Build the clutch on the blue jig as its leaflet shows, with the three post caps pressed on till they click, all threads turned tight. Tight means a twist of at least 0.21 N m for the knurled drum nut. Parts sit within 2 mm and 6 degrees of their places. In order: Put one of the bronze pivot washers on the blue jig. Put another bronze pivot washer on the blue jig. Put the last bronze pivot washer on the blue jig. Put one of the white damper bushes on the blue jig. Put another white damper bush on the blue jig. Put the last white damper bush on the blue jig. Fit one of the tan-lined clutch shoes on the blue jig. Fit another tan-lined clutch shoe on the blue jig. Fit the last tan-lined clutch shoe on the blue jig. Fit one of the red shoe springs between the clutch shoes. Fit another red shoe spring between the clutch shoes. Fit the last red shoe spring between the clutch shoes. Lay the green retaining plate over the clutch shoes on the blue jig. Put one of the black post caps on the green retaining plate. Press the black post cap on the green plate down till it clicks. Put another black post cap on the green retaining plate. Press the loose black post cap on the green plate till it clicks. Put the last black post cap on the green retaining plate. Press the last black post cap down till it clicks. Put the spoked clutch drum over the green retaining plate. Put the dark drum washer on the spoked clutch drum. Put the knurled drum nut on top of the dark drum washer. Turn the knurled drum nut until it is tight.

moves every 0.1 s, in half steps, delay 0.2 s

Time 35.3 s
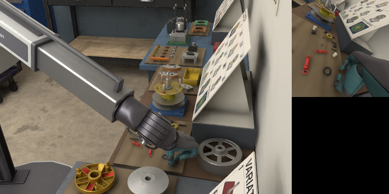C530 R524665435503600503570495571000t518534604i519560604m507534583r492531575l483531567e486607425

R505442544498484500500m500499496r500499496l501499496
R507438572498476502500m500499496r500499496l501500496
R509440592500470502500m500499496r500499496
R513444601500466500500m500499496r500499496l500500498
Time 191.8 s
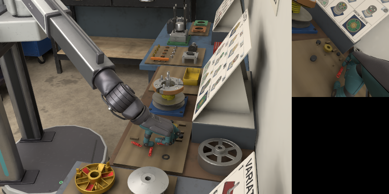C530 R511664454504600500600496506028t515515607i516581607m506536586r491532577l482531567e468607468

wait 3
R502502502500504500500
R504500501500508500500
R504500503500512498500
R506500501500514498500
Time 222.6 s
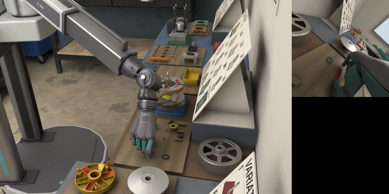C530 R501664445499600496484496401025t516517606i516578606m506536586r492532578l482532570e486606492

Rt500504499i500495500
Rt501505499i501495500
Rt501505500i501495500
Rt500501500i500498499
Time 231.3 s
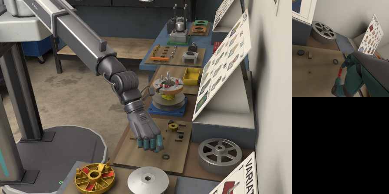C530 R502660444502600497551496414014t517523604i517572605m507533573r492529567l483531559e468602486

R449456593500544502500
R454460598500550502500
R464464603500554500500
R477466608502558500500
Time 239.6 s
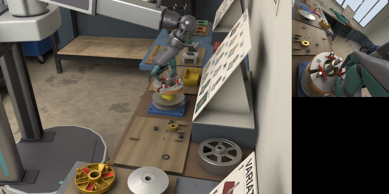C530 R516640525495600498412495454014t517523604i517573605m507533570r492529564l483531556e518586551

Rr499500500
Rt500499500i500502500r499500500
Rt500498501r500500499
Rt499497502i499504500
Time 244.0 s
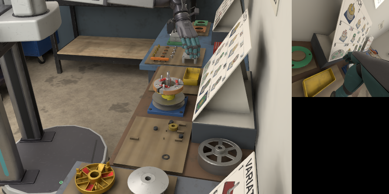C530 R548629571499600498538498407093t515477617i521616611m504617615r488618612l471613590e511575597

R586502540502420500500t500499499i500499500m500500501
R595512520502422500500t500499499i500499500m500501500
R599524502502426500500i500502499
R597538488502430500500
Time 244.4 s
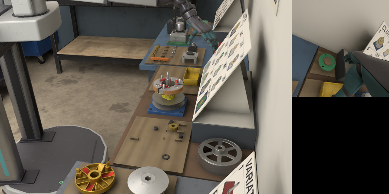C530 R565629584498600498584500445093t515479617i521614612m504616616r488617612l471613590e514574599

R583550484502440500500
R563558484500452500500m500499500
R539554487500466498500
R519544492502480498500
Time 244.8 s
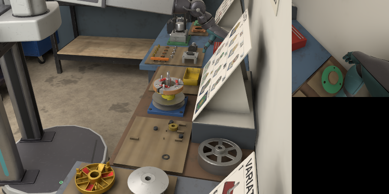C530 R582637583498600498599502487093t515478616i521616611m504618616r488617612l471613590e531581586

R507532493502490500500
R503518496500494500500
hold
R500502500
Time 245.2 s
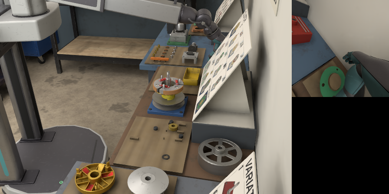C530 R588647581498600498600502506093t515478616i521616611m504617616r488617612l471613590e537590580

hold
hold
hold
R497514494
R497528488
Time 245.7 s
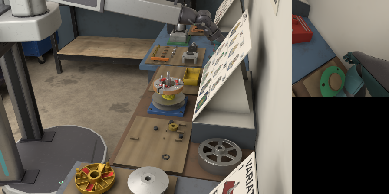C530 R588647581499600497600502507093t515478616i521616611m504617616r488617612l471613590e537590580

R497536488
R497538492
R498534496
R500528498
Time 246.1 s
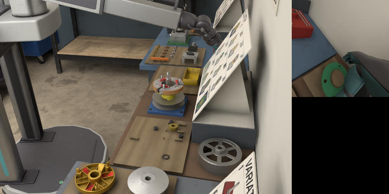C530 R587654579498600497600502507093t515478616i521616611m504617616r488617612l471613590e537595579

R500520500
R500512500
R500506500
hold
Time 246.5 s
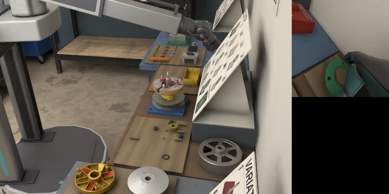C530 R587659579498600497600502507093t515478616i521616611m504617616r488617612l471613590e536600578

hold
Rt500502501i500499501m500499501r500498501l500498501
Rt500505502i500495503m500496503r500495503l500495504
Ri500495503
Ri500495503m500495503r500496503l500495504
Rt500502501i500496503m500495503r500496503l500495504
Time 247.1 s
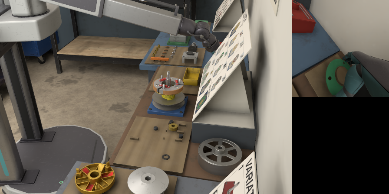C530 R587660579498600497600502507093t515479616i521614612m504616617r488616613l471611591e536601578

Ri500496503m500495503r500496503l500495504
Rt500502501i500495503m500495503r500494503l500495503
Rt500503502i500494503m500495502r500493502l501495503
Rt500504502i500498500m500495501r500493502
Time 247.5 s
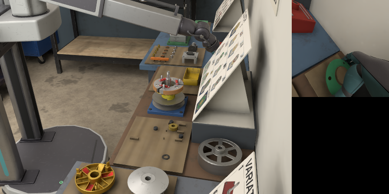C530 R587660579499600497600502507093t515483618i521608617m504609621r488610617l471604597e536601578

Rt500504502m500495501r500496501l500499501
Rt500499499r500495500l500499501
Rt499503501i500499501m500498501r500499500l500498501
Rt499508502i500496502m500497501r500499500
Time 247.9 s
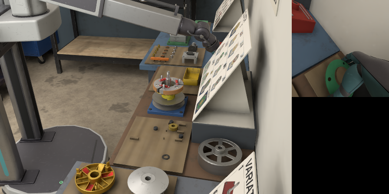C530 R587660579499600497600502507093t515486620i521606618m504604622r488603619l472600599e536601578

Rt499515503i500494502m500496500r500498501
Rt499515503i500493502m500494501
R502492498t499512502m500493501r500495501
R498480500t498510501i499492502m500492501
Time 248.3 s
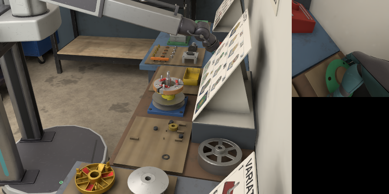C530 R587659579499600497600502507093t516488621i521606618m504605623r487603619l472598600e536601578

R488462503
R475446509502502500500
R447434515502504500500
R420426518502504500500t496510501m501492501r501494501
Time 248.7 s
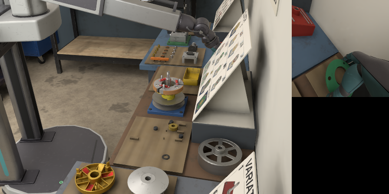C530 R585654580499600498600502507093t517489621i521605618m503604622r487603619l472598600e535597579

R401428510502506500500
R393434497502506502500
R392442471504506501500
R397450446504508501500t495510501i500492503r502493502
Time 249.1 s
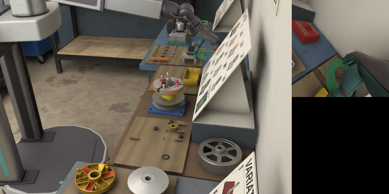C530 R567638583499600499600501502093t516489621i521605618m504604622r487603619l472598600e518584582

R412456420504508501500
R423462403504508501500
R434468389502510502500
R439474385502510502500
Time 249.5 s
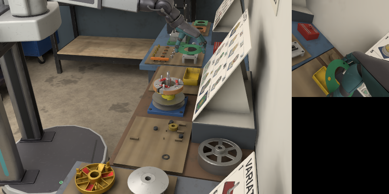C530 R545627570499600502600501497093t516489621i521605618m504604622r488603619l472598600e496574574

R445480382502508500500
R447488378502508500500
R449500379502508502500t495509501r501494502
R452512387502506502500
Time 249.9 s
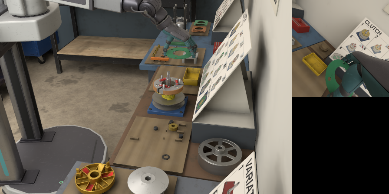C530 R532622545500600505600500490093t515489621i522605618m504604622r488603619l472598600e483569554

R460528408500504500500
R471542431500504500500
R485546460
R494540481t498509501i499493502r501494502
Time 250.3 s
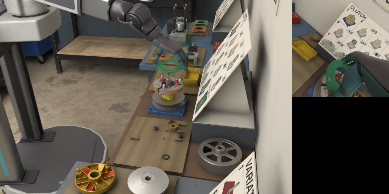C530 R523625525501600507599500487093t514488621i522605618m504604622r488603619l472598600e474571535

R497526494
R500514500
R502506500500502500500
hold
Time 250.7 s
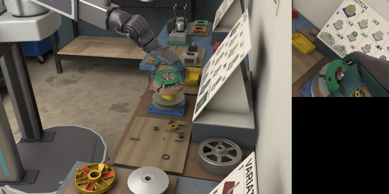C530 R520633519500600507599501486093t514488621i521605618m504604622r488603619l472598600e473578530

hold
Rt499509501r501495501
hold
hold
hold
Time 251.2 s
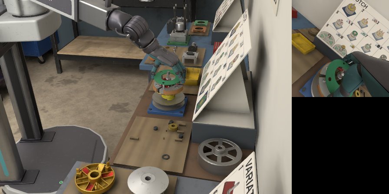C530 R521634519501600507599500485093t514488621i521605618m504604622r488603619l472598600e473579530

R502502504494500503500
R503504506488502503500
R503504506488502503500
R503504506490500503500r501494502
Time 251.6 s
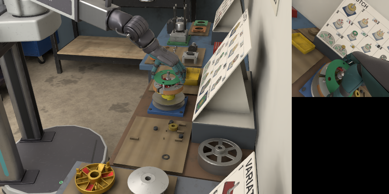C530 R521634519500600506599501485093t515488621i521605618m504604622r488603619l472598600e473578531

R502506504492500503500
R502504504494500501500
R502502502496500500500
hold
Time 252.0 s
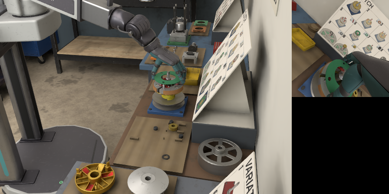C530 R521635520497600498599502484093t516488621i521605618m504604622r488603620l472598600e474579535

hold
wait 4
Rt499513502m500495501r500499500
R500500500500498500500
R500504498
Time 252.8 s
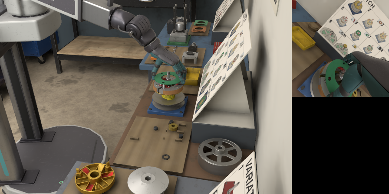C530 R521636520497600496599502484093t516488621i521605618m504604622r488603620l472598600e474579536

R500506498
R502506500
R502508500
R502508500
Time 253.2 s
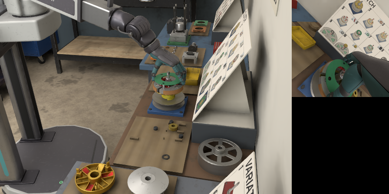C530 R521637519497600496599502485093t516489621i521606618m504605622r487604619l472598600e474580535

R500508500
R500506502
R502500500
hold
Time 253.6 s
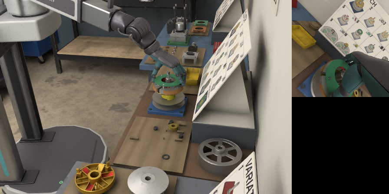C530 R521638519497600496599502485093t516489621i521606618m504605622r487604619l472598600e474581535

hold
hold
hold
Ri500493502r500497501
Rt500506501i500497501m500497501r500498500
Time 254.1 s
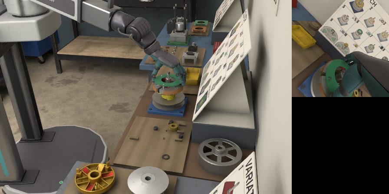C530 R521638519497600496599502485093t516489621i521606618m504605622r487604619l472598600e474581535

Rt500499500i499500500m500501500r500501500
Ri500501500l500501500
Rt500499499i500501499l500501499
Rt500499499m500501500r500501500l500502499
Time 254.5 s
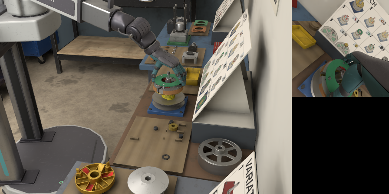C530 R521638519497600496599502485093t516488621i521607617m504606622r487605619l472598600e474581535

Rt500499499i500501499m500502500r500502500l500503498
Rt497495497i500505497m500506497r500506497l500506496
Rt499494496m500508495r500508496l500507496
Rt497495497i500503498m500505496r500505497l500506496
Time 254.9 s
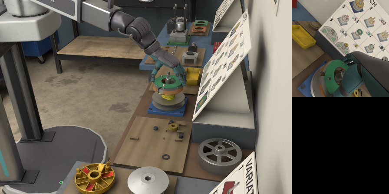C530 R521638519497600496599502485093t516486620i521608617m504608622r487607619l472600599e474581535

Rt501499499r500503498l500504497
R500490500l500503498
R500472500
R499460492500496500500
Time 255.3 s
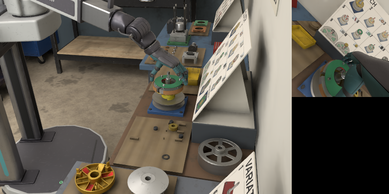C530 R521638519497600496599502485093t514481617i521612614m504614618r487613615l472607595e474581535

R496458480500492500500
R491472463502484500500
R487490445502478498500
R485502445502480498500
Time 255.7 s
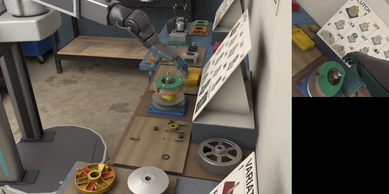C530 R520630518498600496599502488093t515482617i521612614m504614618r487614615l472609594e473575533

R489506457500486498500
R495506476500492500500
R499502492
hold
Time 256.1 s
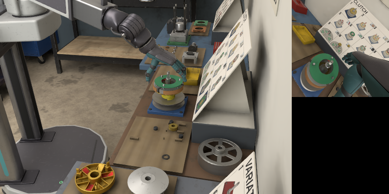C530 R517630506500600497600500503093t515482617i521612614m504614618r487614615l472609593e471575520

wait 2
Ri500499501m500498501
Rt500502502i498497502m500486502r500491503l500499501
Rt500505503i496495503m501451496r500467504l500482509
Rt502507504i495493503m502433479r502431486l505449507
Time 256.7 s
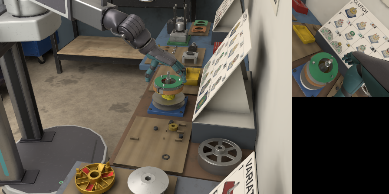C530 R517630506500600497600500503093t515482617i521612614m504613618r487614615l472609593e471575519

Rt501506503m502441470r504429464l508432488
Rt500504502m502469475r504452460l509443470
Rr502483477l505472474
Rt499501500m501496492l504491483
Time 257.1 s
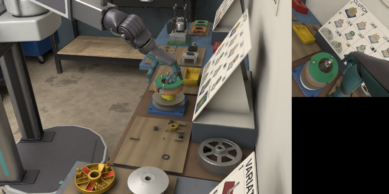C530 R517630506500600497600500503074t517488621i517605618m505549603r489550607l476563602e471575519

Rt499500500r500499497l502499497
Rr500499497l501499498
Rm500499499l501499498
Rr500499497
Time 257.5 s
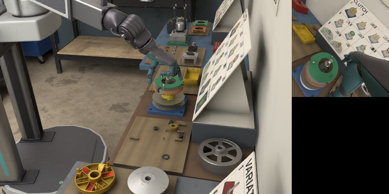C530 R517630506500600497600500503065t515490622i516604618m506537588r491533583l481533574e471575519

Rl501499498
Rr500499498l501500498
Rr500500498
hold
Rr500500499
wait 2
R496508482500498500500t500501500i499495502
R491520461500492500500t500504500i499483499
R484534437500482498500t500508500i499479492
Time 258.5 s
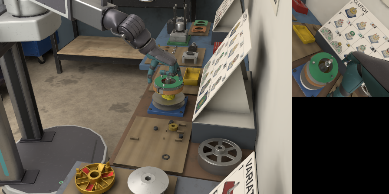C530 R517630506500600497600500503065t515490622i516604618m506536587r491532579l482532570e471575519

R478546418502474498500t500510500i499488498
R474558406502468500500t500511500i500499500
R474568406502464500500t500510496i500500499
R480570422504466498500t500511489i501495492
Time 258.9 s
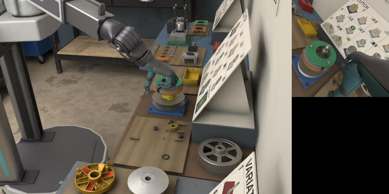C530 R513637493501600498599499516048t515497622i515585615m506536587r491532579l482532570e469581504

R485566441502474498500t500510487i502491488
R492552465500484500500t501510488i502490491
R496540482500490502500t501510492i501490495
R499526494t501510495i501490499
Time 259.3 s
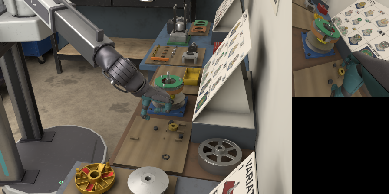C530 R509650477503600501593497537035t515509616i515583612m506536587r491532579l482532570e468595480

R500514500500498500500t501510497i500495500
R502506502t501509498i501495500
Rt501503499i501496500
Rt500501499
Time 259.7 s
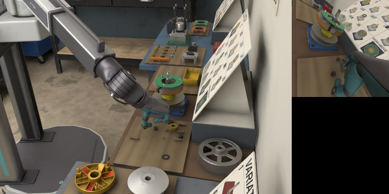C530 R507658473503600501590497544015t517523605i517570606m506536587r491532579l482532570e469601476

Rt500501500
hold
Rt500503499i500496498m500500499r500499498l500500499
Rt500501500i499500500m499500500r500500499l500500501
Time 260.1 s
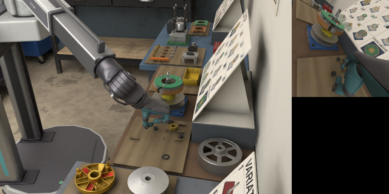C530 R508658473503600501590497544008t517528604i518566606m506536587r491532579l482532570e469601476

Rl500500501
R500502502m500500501
R499510504i500501500
R495518509
R495522509
R497522506
